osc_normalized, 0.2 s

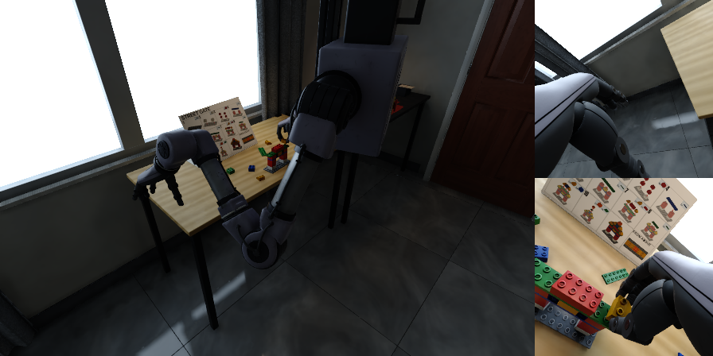R 404 -455 135, 0 0 -100, 96 -27 0, 25, tips 15 26 124, 22 66 126, 5 66 125, -12 43 56, -28 40 51. L 460 340 288, 0 0 -100, -100 0 0, 96, tips 15 12 123, 26 -105 124, 5 -106 125, -16 -106 122, -40 -102 103. Base. Camera -106 806 789, 37 -75 -55, -90 -43 -1

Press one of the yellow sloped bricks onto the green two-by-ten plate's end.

[-0.001, 0.007, -0.026, 0.014, 0.002, 0.000, 0.79, 0.000, 0.000, 0.000, 0.000, 0.000, 0.000, 0.000, 0.000, 0.000, 0.000, 0.000, 0.000, 0.000, 0.000, 0.000, 0.000, 0.000, 0.000, 0.000, 0.000, 0.000, -1.00, 0.000, 0.000, 0.000, 0.000, 0.000, 0.000, 0.000, 0.000, 0.000, 0.000, 0.000, 0.000, 0.000, 0.000, 0.000, 0.000, 0.000, 0.000]
